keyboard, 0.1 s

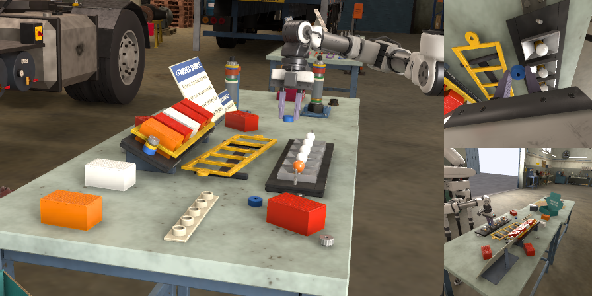R 196 323 1619, -5 98 -17, 96 1 -27, 29. Base. Camera 427, 1 25 97, 100 -4 0

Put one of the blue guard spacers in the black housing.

> d17 f5 w11 x4
